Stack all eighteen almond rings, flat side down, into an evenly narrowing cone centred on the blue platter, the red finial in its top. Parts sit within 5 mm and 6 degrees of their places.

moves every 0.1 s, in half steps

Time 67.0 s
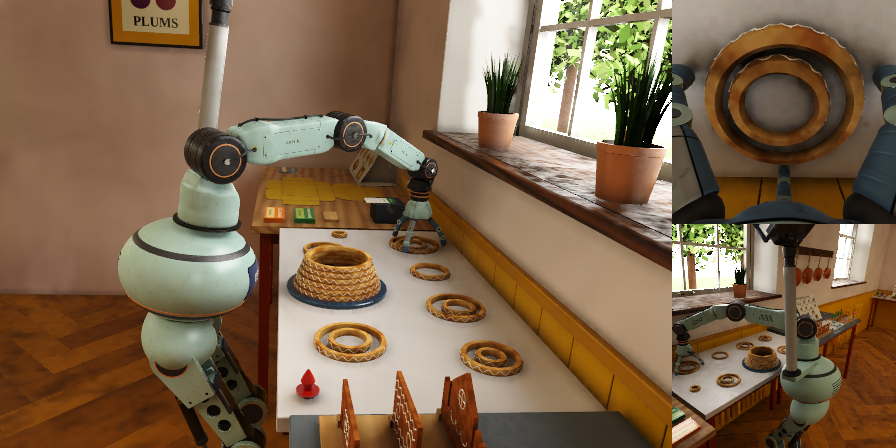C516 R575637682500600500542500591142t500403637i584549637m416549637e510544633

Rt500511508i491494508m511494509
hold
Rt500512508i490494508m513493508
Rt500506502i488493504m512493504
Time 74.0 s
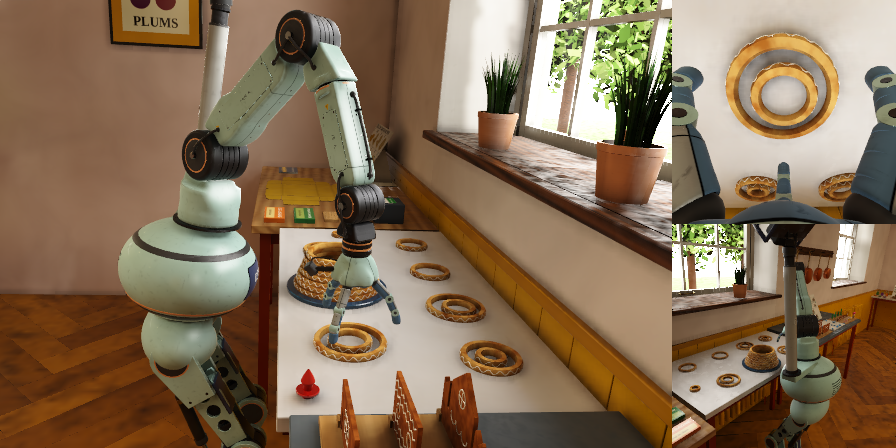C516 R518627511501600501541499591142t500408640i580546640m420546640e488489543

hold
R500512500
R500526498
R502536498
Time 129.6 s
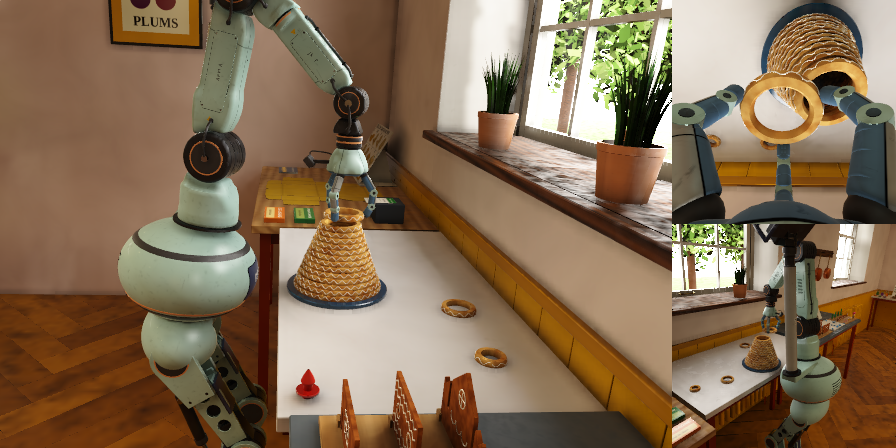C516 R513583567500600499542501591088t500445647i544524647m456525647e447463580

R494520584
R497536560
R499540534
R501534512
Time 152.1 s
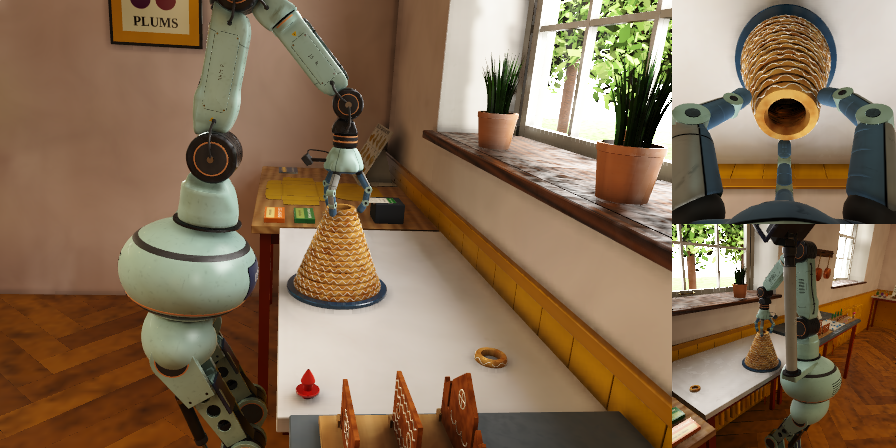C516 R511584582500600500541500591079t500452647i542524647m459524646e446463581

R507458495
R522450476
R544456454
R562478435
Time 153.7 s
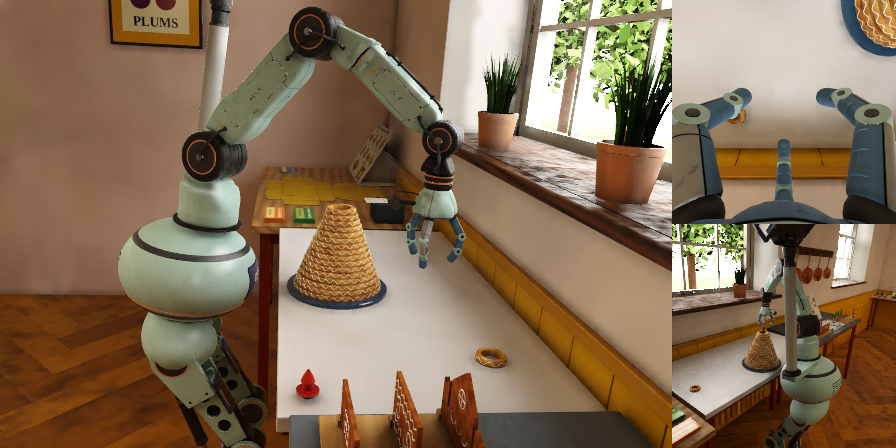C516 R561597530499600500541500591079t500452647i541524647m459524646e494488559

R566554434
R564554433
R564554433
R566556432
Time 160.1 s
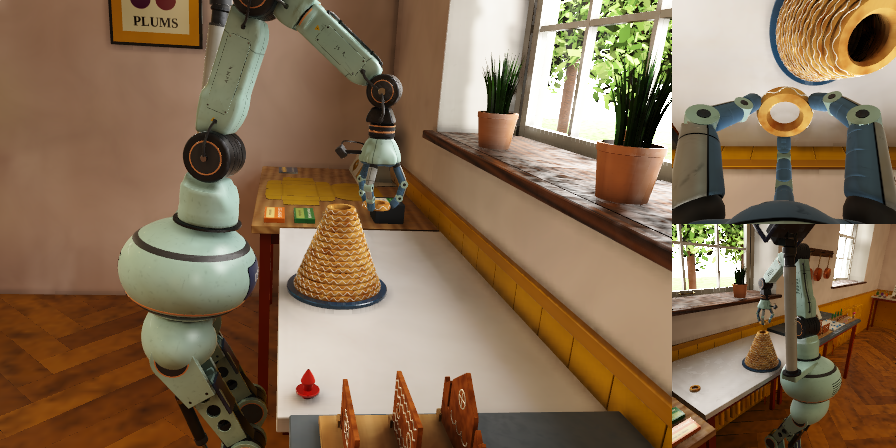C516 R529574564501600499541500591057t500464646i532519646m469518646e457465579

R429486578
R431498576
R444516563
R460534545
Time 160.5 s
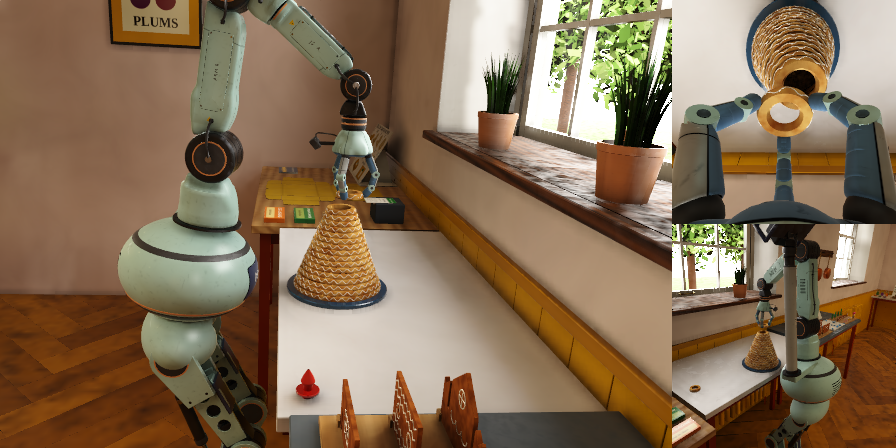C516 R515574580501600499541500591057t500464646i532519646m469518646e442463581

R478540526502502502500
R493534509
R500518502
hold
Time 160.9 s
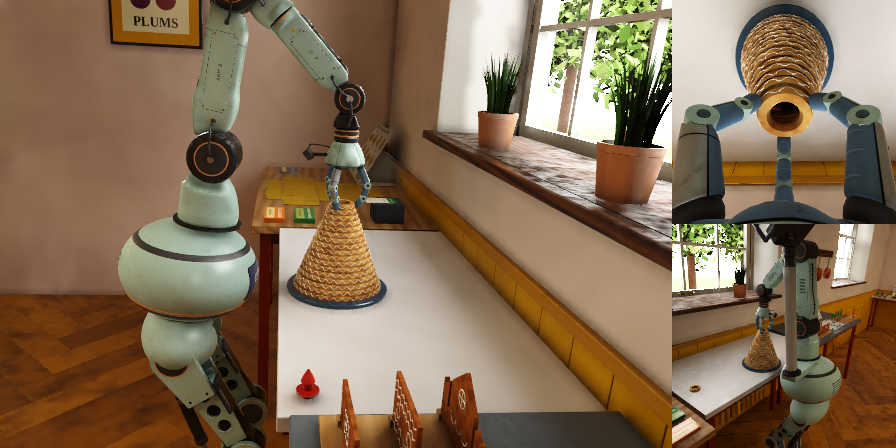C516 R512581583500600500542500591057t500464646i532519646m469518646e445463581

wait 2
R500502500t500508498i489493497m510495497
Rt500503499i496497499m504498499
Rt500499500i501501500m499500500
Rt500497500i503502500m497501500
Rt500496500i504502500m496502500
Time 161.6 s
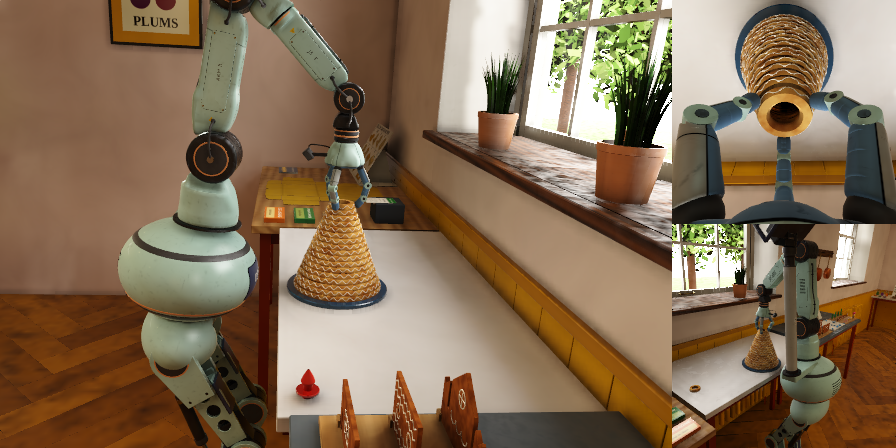C516 R512581583500600500542500591061t500462646i534520646m467519646e445463581

hold
Rt500497500i501500500
hold
R500496500
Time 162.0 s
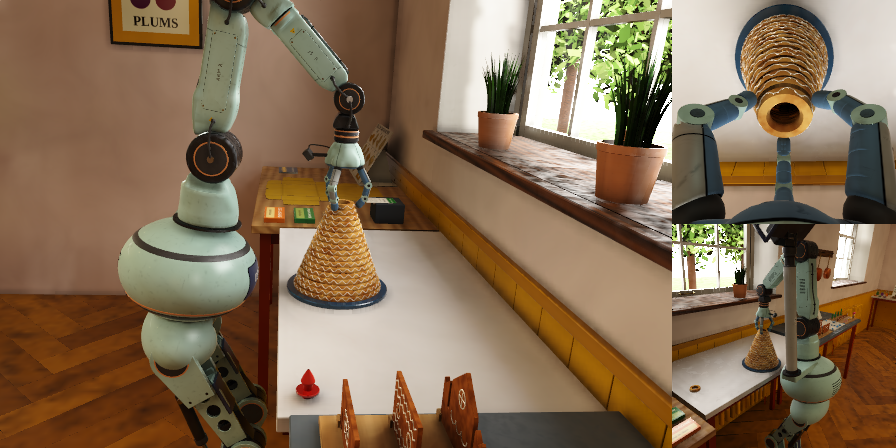C516 R512581583500600500542500591067t500458646i536521646m464520646e445463581

R500478500
R501458508
R501450536
R502456566m500501500
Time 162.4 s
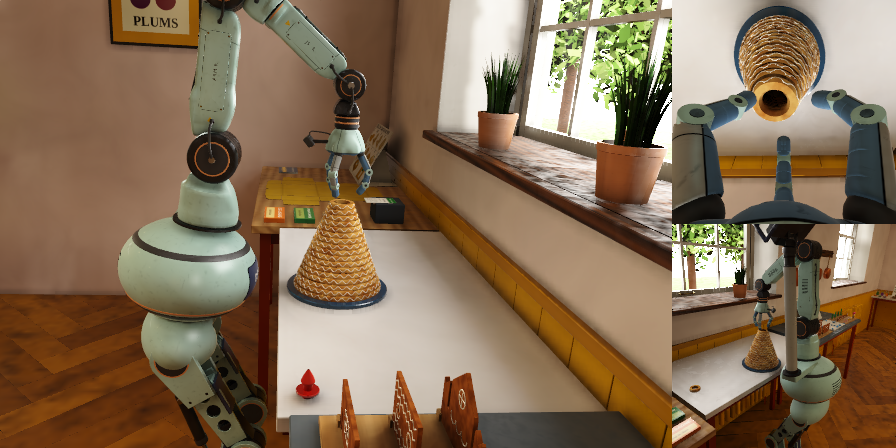C516 R512573588501600500542500591067t500458646i536521646m464520646e440462580

R504478589
R505500605500498502500
R504518607
R503530605502500500500
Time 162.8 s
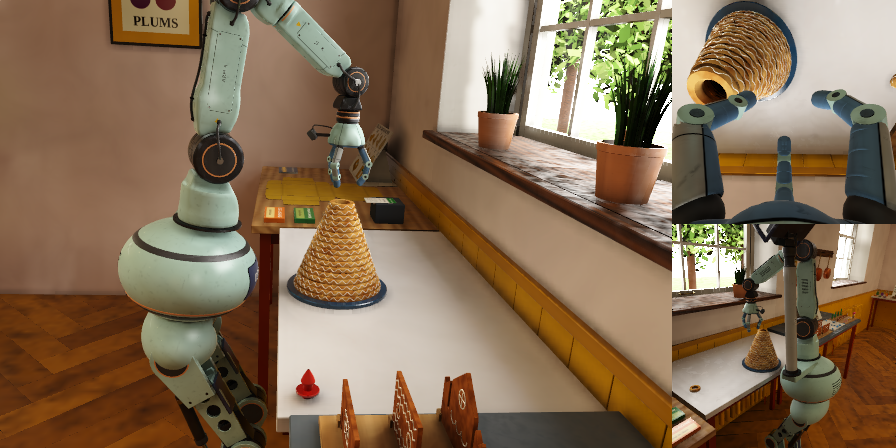C516 R512573611500600499542501591068t500458646i536521646m464521646e445463581

R501540602
R501548600
R503552597502500500500
R504554595
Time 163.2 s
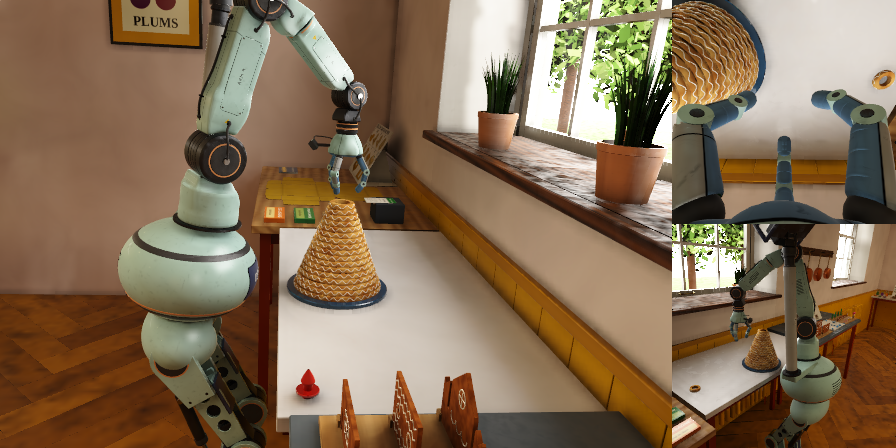C516 R513583632500600499542501591068t500458646i536521646m464521646e457466590

R503556597
R503556597
R503556597
R503556597
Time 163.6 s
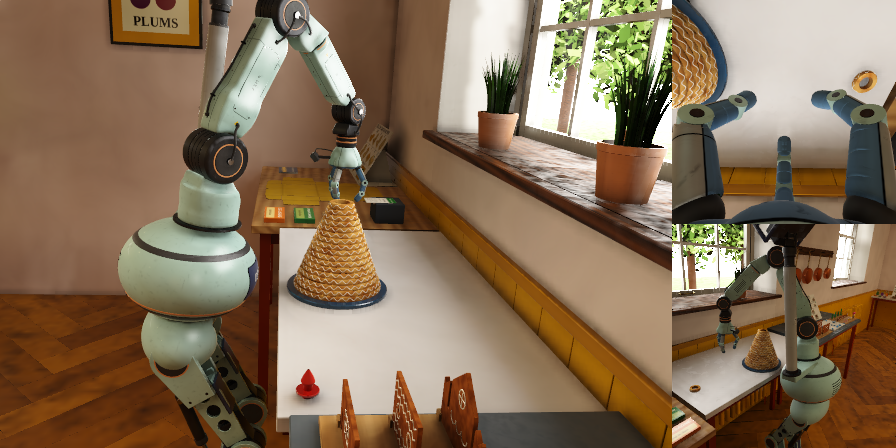C516 R513595653500600499542501591068t500458646i536521646m464521646e469473604

R502556595
R501556597
R503556597
R504558595
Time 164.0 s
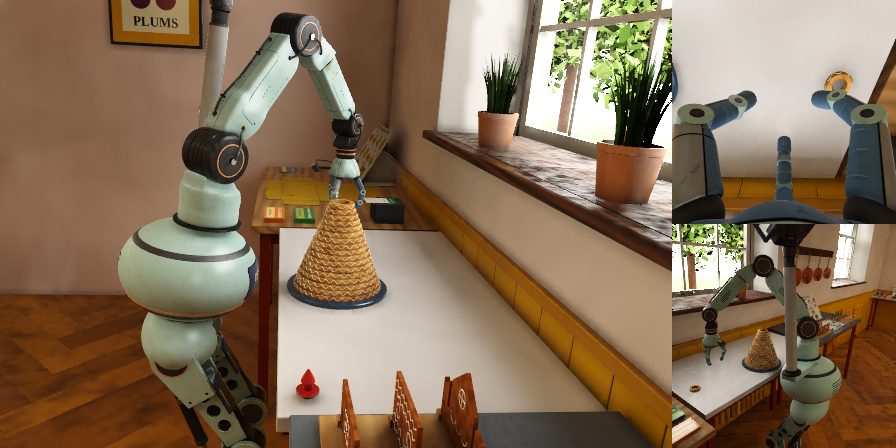C516 R514607674500600499542501591068t500458646i536521646m464521646e477483621

R503558597
R502558595
R502566587
R504572571
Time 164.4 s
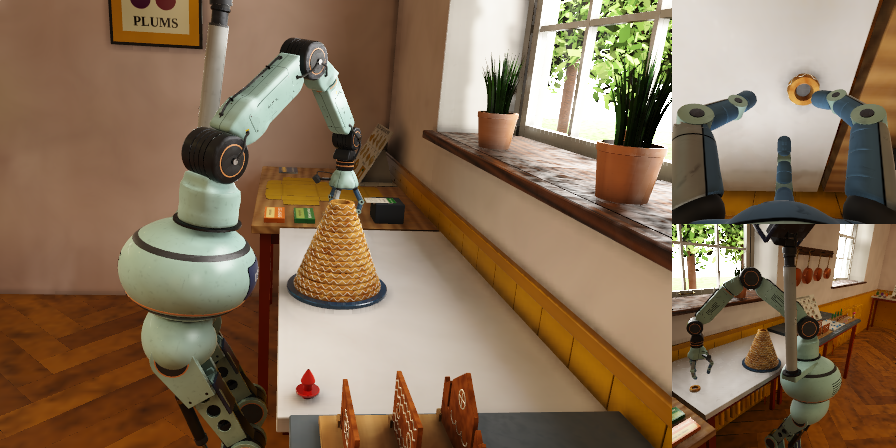C516 R514620694499600499542501591068t500458646i536521646m464521646e481498636

R502568544
R500558520
R499536506
hold
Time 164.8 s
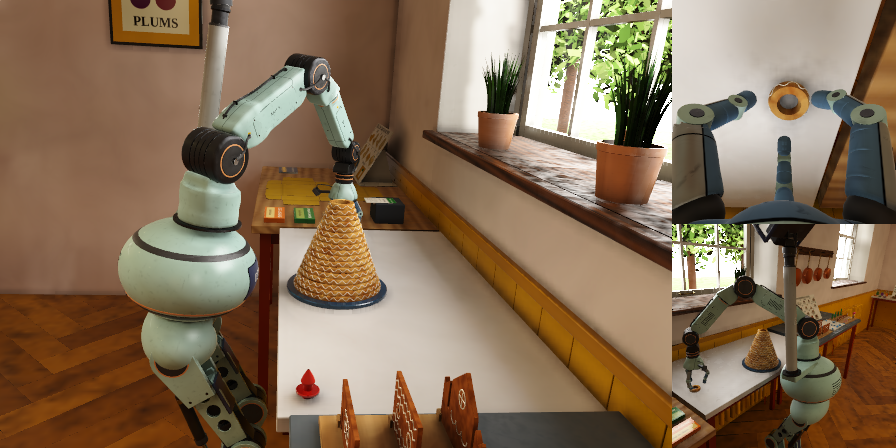C516 R514630698500600500542500591068t500458646i536521646m464521646e483508643

hold
R500500500
hold
R500504504
R497506506
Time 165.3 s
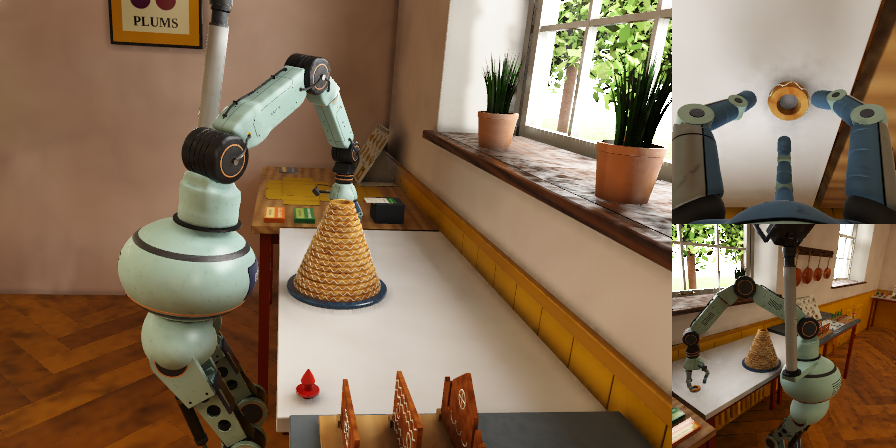C516 R514630698500600500542500591068t500458646i536521646m464521646e483508643

R497508508
R497508506
R498510504
R500510502
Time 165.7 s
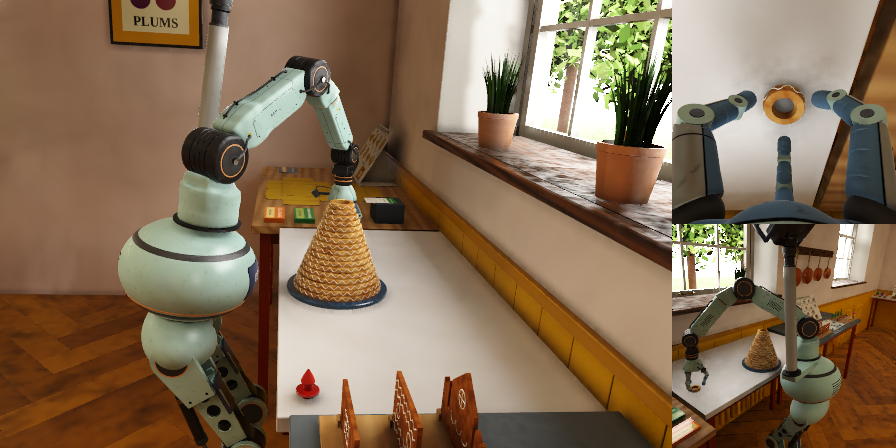C516 R514632700500600500542500591068t500458646i536521646m464521646e483510644

R500510500
R500510500
R500510500
R500510500
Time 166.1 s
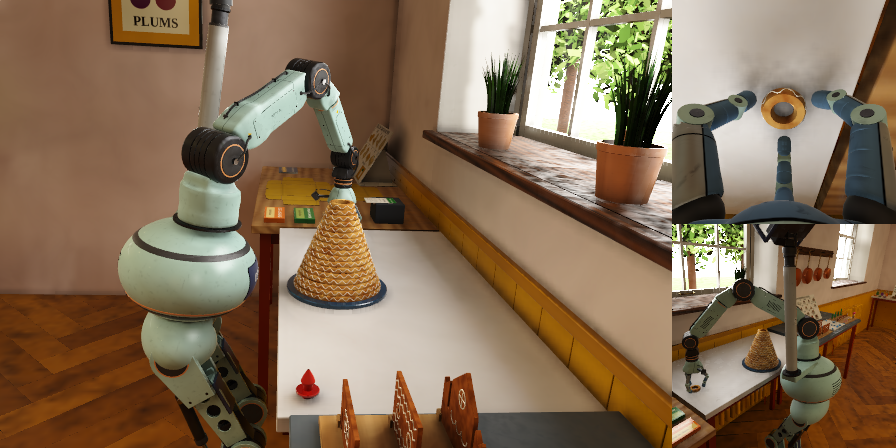C516 R514634700500600500542500591068t500458646i536521646m464521646e484511645

R500512500
R500510500
R500506500
hold
Rm499500501
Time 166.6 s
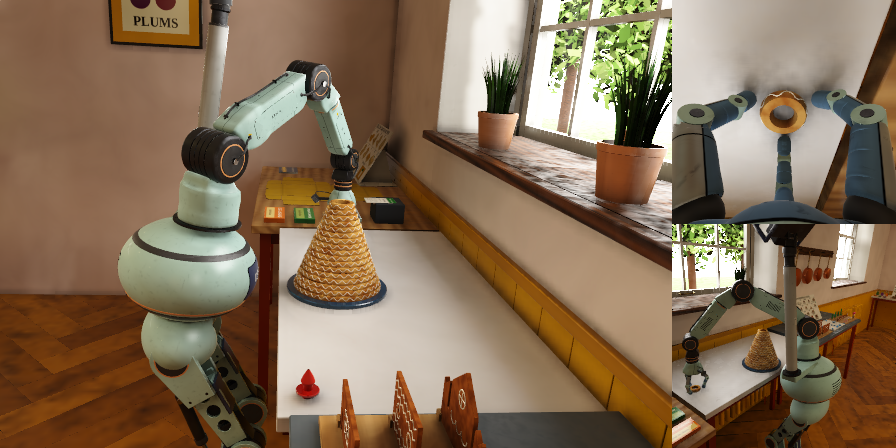C516 R514636700500600500542500591067t500458646i536521646m464521646e484512646

hold
Rt500506500i495497500m504497500
Rt500512500i490494500m510494500
Rt500512500i490494500
Rt500512500i490494500m510494500
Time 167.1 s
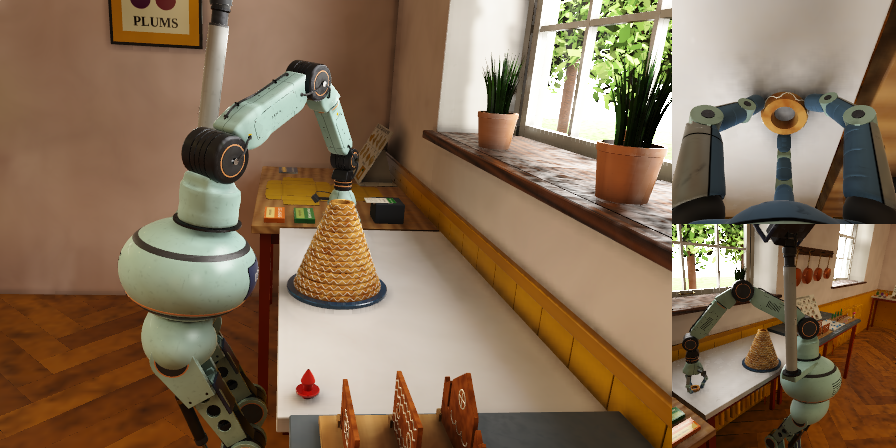C516 R514636700500600500542500591050t500468647i529517647m470517647e484512646

Rt500501500i499499500m501499500
Rt500504498i494496498m506497498
Rt500508496i488493495m511493495
Rt500511496i485491494m514492495
hold
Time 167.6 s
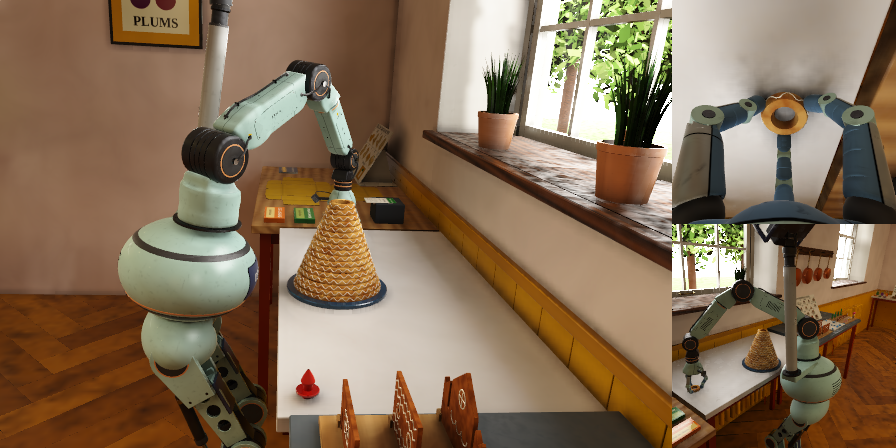C516 R514636700500600500542500591048t500469646i528516646m471517646e484512646

hold
R500482498
R501458494
R500436480
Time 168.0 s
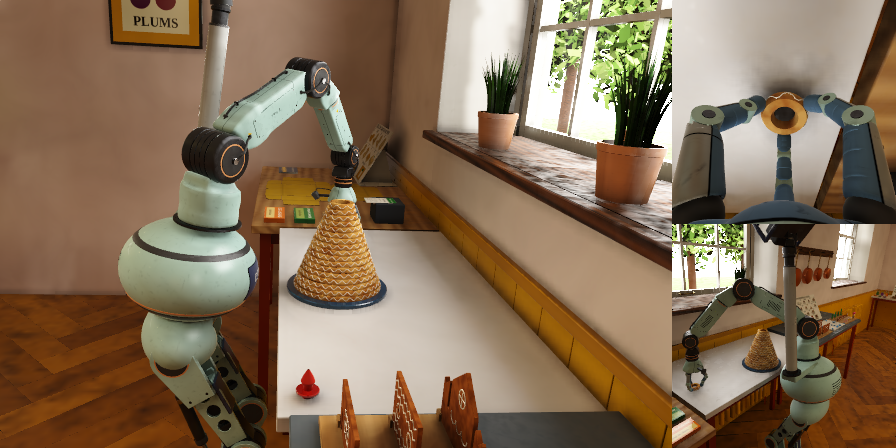C516 R514632699500600500542500591048t500469646i528516646m472517646e483509644

R498426460
R498428436
R498436415498500500500
R500444410
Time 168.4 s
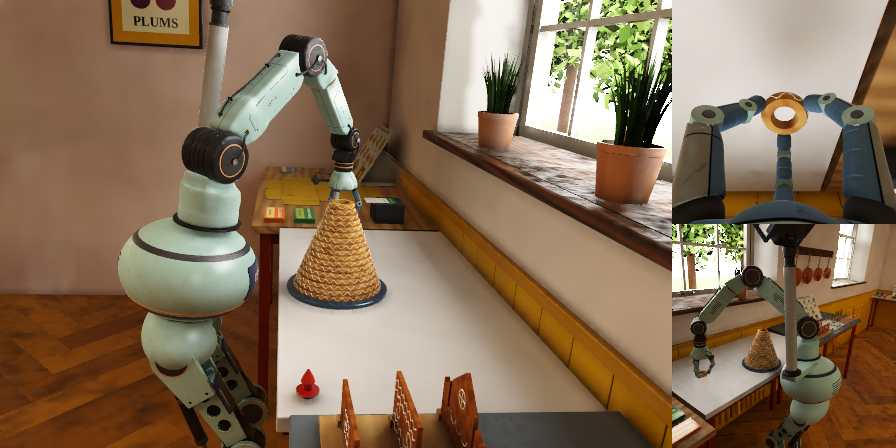C516 R513617686500600501542499591048t500469646i528516646m472517646e480494632

R498444407
R498444407
R498444407
R498444407
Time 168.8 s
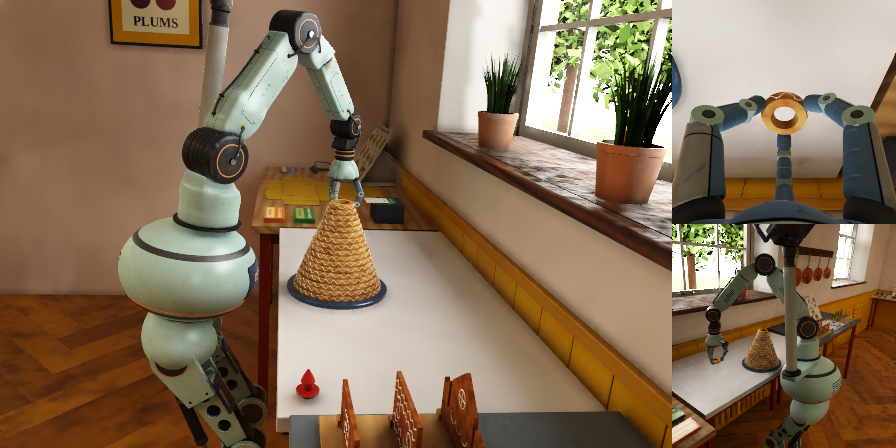C516 R513604666501600500542499591048t500469646i528516646m472517646e475480616

R498444409
R498444407
R498446407
R498444409
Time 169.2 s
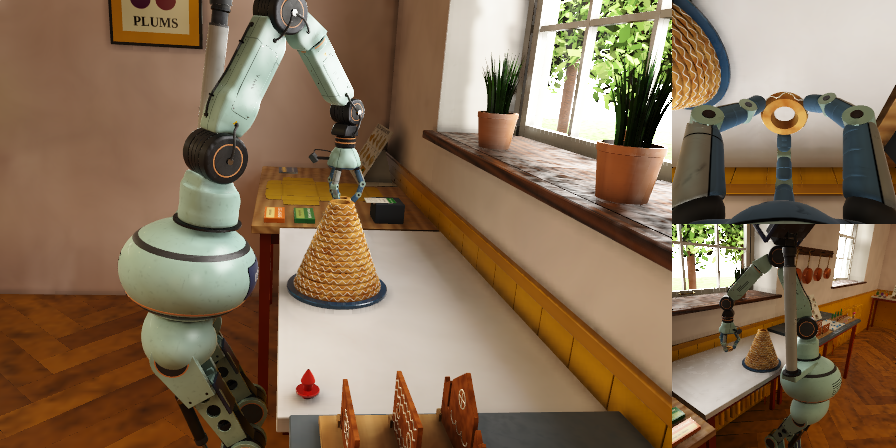C516 R513594648501600500542499591048t500469646i528516646m472517646e467471600

R498444409
R498444409
R498444409
R498446407
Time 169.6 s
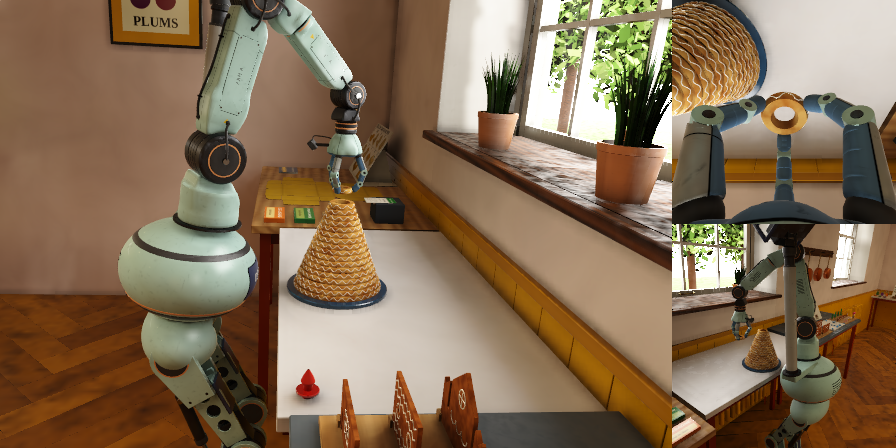C516 R512580625501600500542499591048t500469646i528516646m472517646e454465587

R498450405
R499458403
R499466398500500500500
R499480396
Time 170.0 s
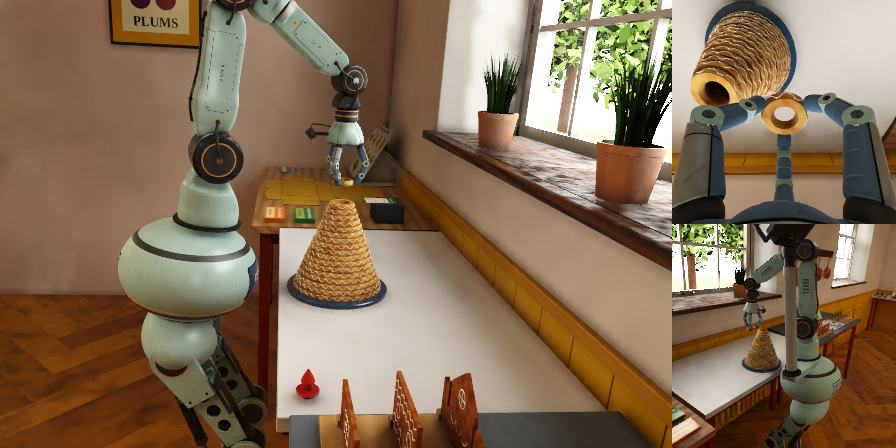C516 R512571607501600501542499591048t500469646i528516646m472517646e441463580

R499494396
R500516412
R500534432
R502540460
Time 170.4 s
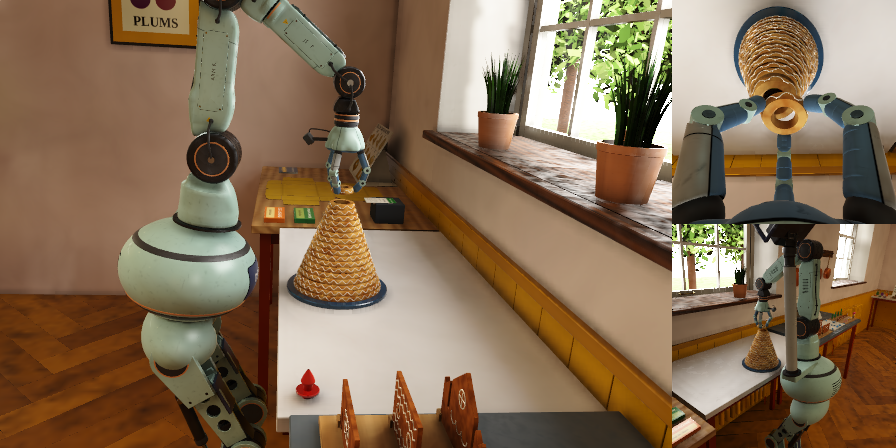C516 R511572586501600501542499591048t500469646i528516646m472517646e439462581

R501534486
R500522498
hold
hold
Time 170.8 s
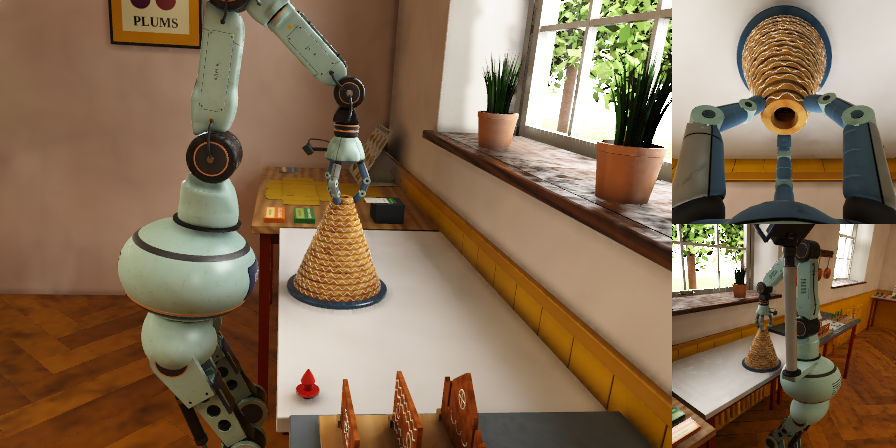C516 R511578583500600500542500591048t500469646i528516646m472517646e442463581

hold
R500500500
hold
hold
hold
R500500500
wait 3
Rt500507498i490494497m509494497
Rt500502499i497498499m503498499
Rt500499500i501501500m499501500
Rt500497500i503502500m497502500
Rt500497500m497502500
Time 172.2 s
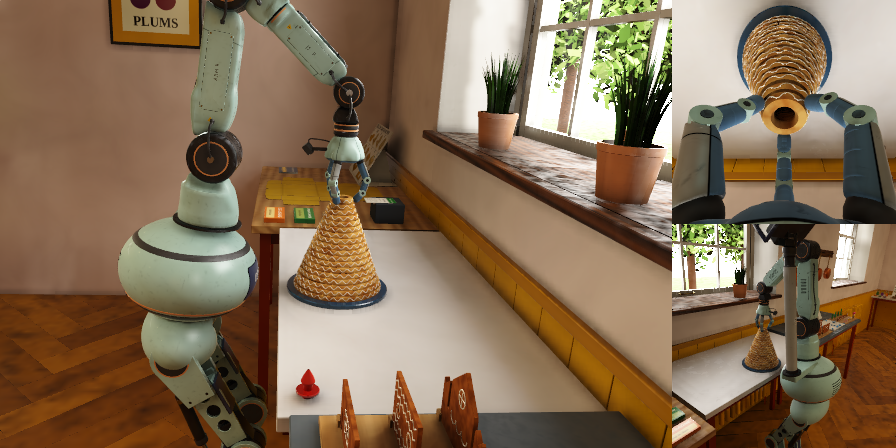C516 R511578583501600500542500591052t500467646i530517646m470518646e442463581

Ri502501500
Rt500498500
Rt500498500
R500496500
R500478498
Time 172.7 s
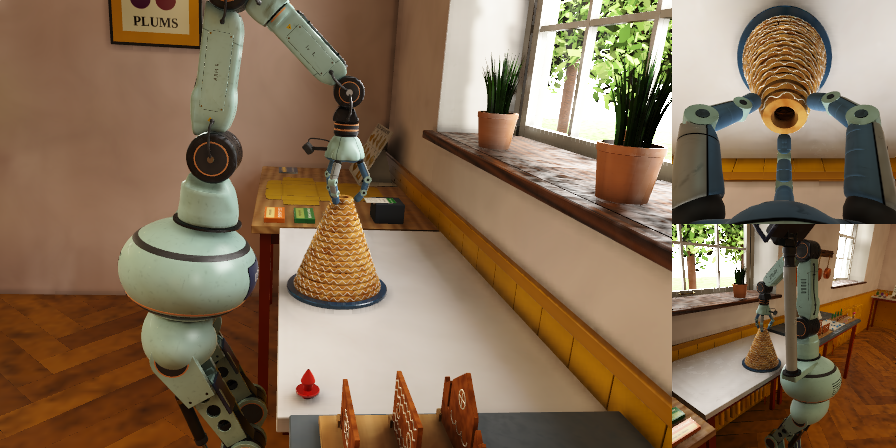C516 R511577583500600500542500591058t500463646i532518647m468519646e442463581

R501458490
R497452462
R492460433
R490482411
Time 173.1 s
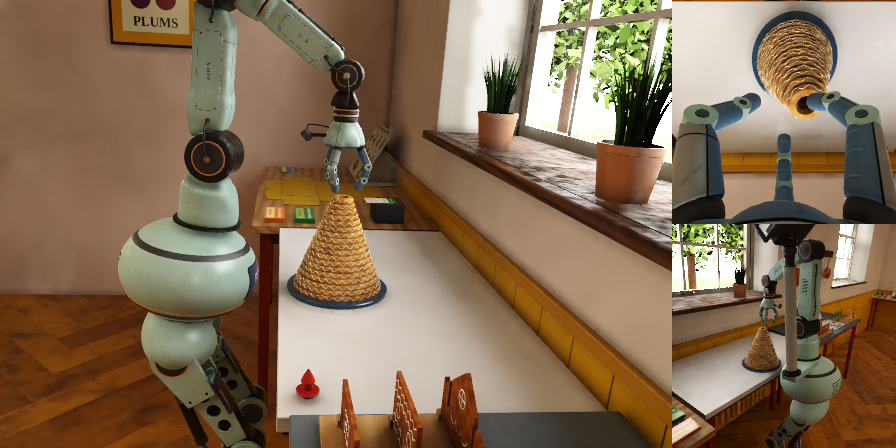C516 R511568575501600500542499591058t500463646i532518647m468519646e435462582

R489504399
R489520395
R489528397
R489536397
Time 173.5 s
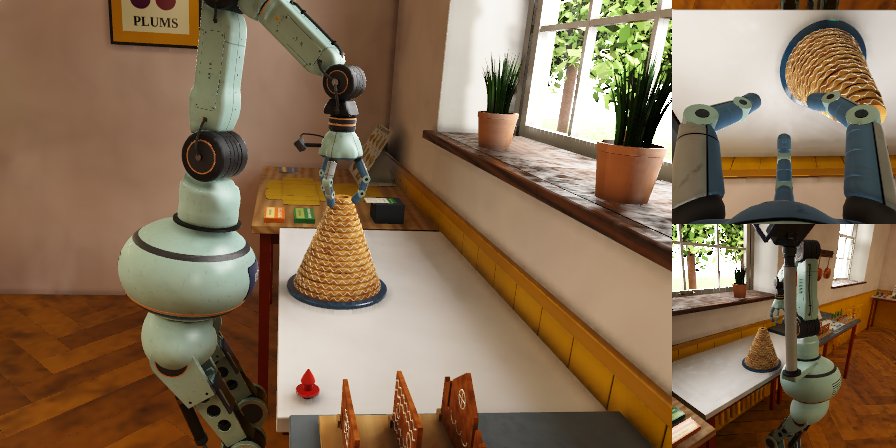C516 R508572550501600501542499591058t500463646i532518647m468519646e441463582

R491542399
R491546401
R489548401
R489548401498500500500
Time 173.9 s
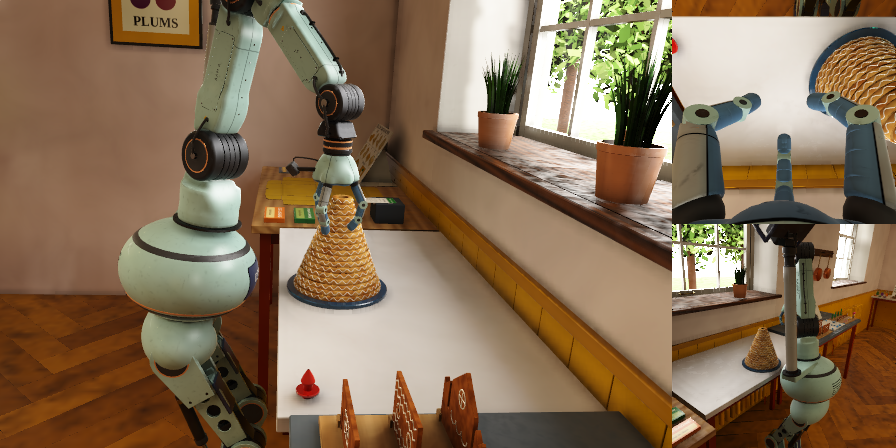C516 R506582528500600501542499591058t500463646i532518647m468519646e453465574

R491548401
R489548401
R489548401
R489548401
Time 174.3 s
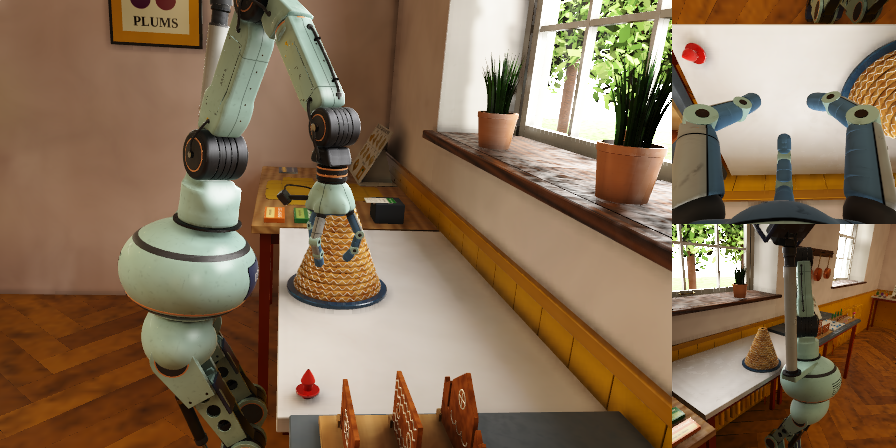C516 R504592507500600501542499591058t500463646i532518647m468519646e464470559

R491548401
R491548401
R489548401
R489548401
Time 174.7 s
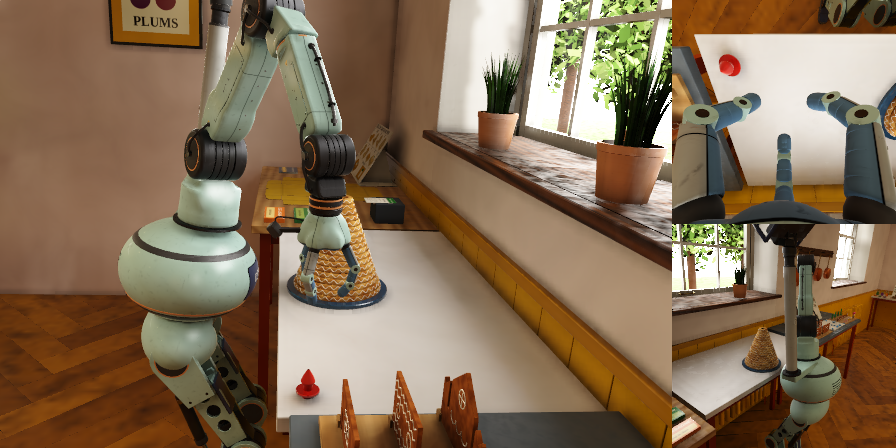C516 R502602485500600501542499591058t500463646i532518647m468519646e470478542

R491548403
R490552407
R491556417
R493556443
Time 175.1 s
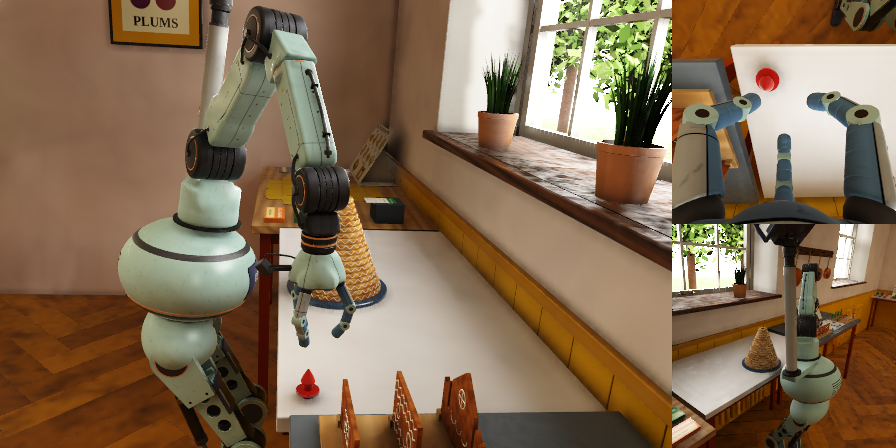C516 R500613466500600501542499591058t500463646i532518647m468519646e473490526

R497550470
R499530488
R500510498
hold
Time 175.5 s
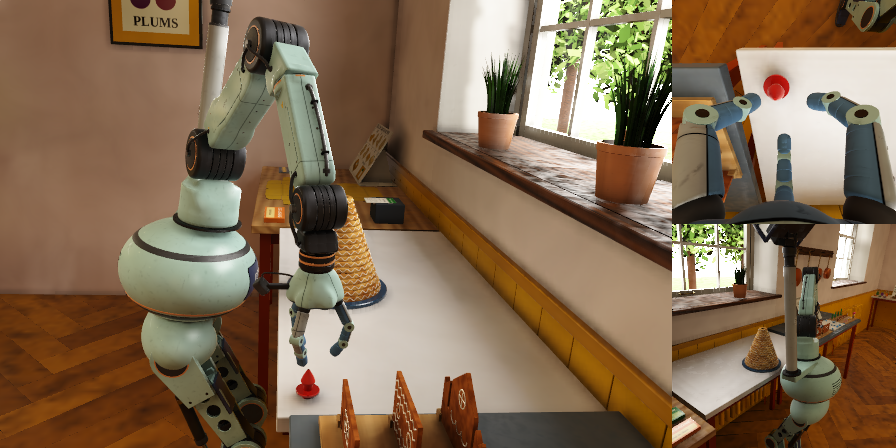C516 R499618464500600500542500591058t500463646i532518647m468519646e474495521

hold
R497514490t500504500i496498500m504498500
R494530479
R495546484t500504500i496498500m504498500
